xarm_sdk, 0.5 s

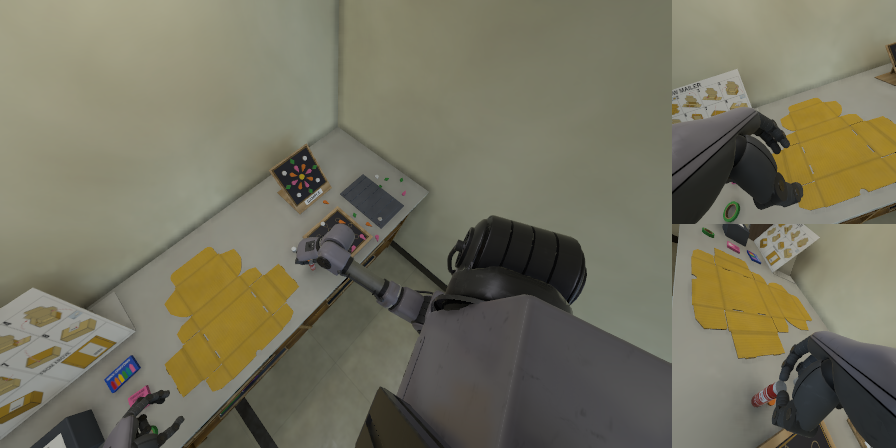R 385 -202 858, 0 0 -100, 88 47 0, 6, tips 15 30 108, 22 57 109, 5 45 63, -12 43 55, -28 40 51. L 440 282 1013, -7 -34 -94, -98 18 1, 50, tips 15 -14 124, 23 -79 125, 5 -79 125, -11 -41 66, -27 -38 59. Base. Head -60 65. Camera 190 -53 1660, 21 -37 -90, -87 -50 0
right.set_servo_cartesian([384.5, -202.0, 858.3, -179.9, 0.0, 117.9])
right.set_gripper_position(50)
right.move_thumb(14.7, 29.9, 108.4)
right.move_index(21.7, 56.6, 109.3)
right.move_middle(5.0, 44.7, 62.7)
right.move_ring(-11.8, 42.7, 55.5)
right.move_little(-27.6, 39.6, 51.1)
left.set_servo_cartesian([439.9, 281.6, 1012.6, 179.7, -20.0, -100.2])
left.set_gripper_position(446)
left.move_thumb(15.1, -13.9, 124.0)
left.move_index(23.4, -79.0, 125.2)
left.move_middle(5.0, -79.4, 124.9)
left.move_ring(-11.4, -40.5, 65.6)
left.move_little(-27.1, -37.7, 59.3)
base.move(0.0, 0.0, 0.0)
head.move(-60.2, 64.7)

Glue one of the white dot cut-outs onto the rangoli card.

right.set_servo_cartesian([398.3, -238.4, 862.0, -179.9, 0.0, 118.5])
right.set_gripper_position(2)
right.move_thumb(17.7, 38.9, 105.6)
right.move_index(20.7, 49.7, 105.5)
right.move_middle(5.0, 44.7, 62.6)
right.move_ring(-11.7, 42.7, 55.4)
right.move_little(-27.6, 40.6, 51.1)
left.set_servo_cartesian([439.8, 281.7, 1012.7, 179.7, -20.0, -100.2])
left.move_thumb(15.2, -14.2, 124.1)
left.move_index(23.4, -78.5, 125.3)
left.move_middle(5.0, -80.0, 124.9)
left.move_ring(-11.5, -40.5, 65.1)
left.move_little(-27.2, -37.6, 59.3)
base.move(-0.1, -0.2, 0.0)
